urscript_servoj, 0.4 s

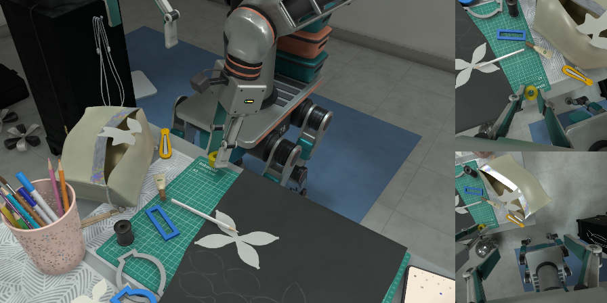R joints 131 6 -92 93 -101 109 -128, 493 41 224, 0 0 -100, 0 -100 0, 144. L joints -31 135 34 127 102 -51 56, 536 261 54, 23 -13 -97, -50 -87 0, 30. Torso joints 162. Camera 1041 653 619, -61 -44 -66, -59 81 0
servoj([2.2786, 0.0970, -1.6036, 1.6213, -1.7697, 1.8944, -2.2337]) # right
rq_move(0) # right
servoj([-0.5433, 2.3505, 0.5918, 2.2203, 1.7860, -0.8854, 0.9705]) # left
rq_move(201) # left
set_torso([0.162])

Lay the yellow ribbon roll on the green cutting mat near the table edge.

servoj([2.2794, 0.0966, -1.6036, 1.6200, -1.7696, 1.8950, -2.2347]) # right
servoj([-0.5546, 2.3537, 0.5892, 2.2186, 1.7669, -0.8772, 0.9795]) # left
rq_move(255) # left
